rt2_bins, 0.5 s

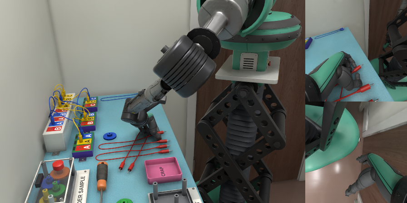R -21 -270 450, -68 -6 -73, 73 -6 -68, 96, tips 15 -12 123, 21 106 124, 4 106 125, -13 107 122, -28 104 102. L 243 211 797, -38 -25 -89, -55 84 0, 10, tips 18 -27 106, 18 -61 108, 6 -43 74, -10 -40 66, -21 -39 59. Base. Camera -103 953 1319, 40 -81 -42, -90 -43 -3

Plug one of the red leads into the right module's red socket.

0 128 128 128 128 128 128 0 128 128 128 128 128 128 128 128 128 128 128 128 128 128 128 128 128 128 128 128 128 249 128 126 127 129 131 128 128 128 128 128 128 128 128 128 128 128 128 128
